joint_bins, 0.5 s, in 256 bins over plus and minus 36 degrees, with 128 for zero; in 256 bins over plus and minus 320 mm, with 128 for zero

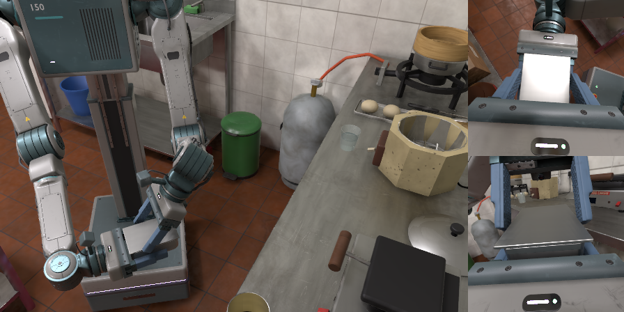R joints 43 -17 32 77 -90 77, 635 175 84, -25 97 -1, 97 25 -1, 75. L joints 30 5 92 43 -106 -58, 642 150 126, 15 -60 -79, -97 -26 1, 78. Torso joints 786. Camera 1233 258 793, -78 13 -62, 16 99 0

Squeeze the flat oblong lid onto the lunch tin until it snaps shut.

129 128 123 129 129 124 150 129 129 130 130 125 131 157 128
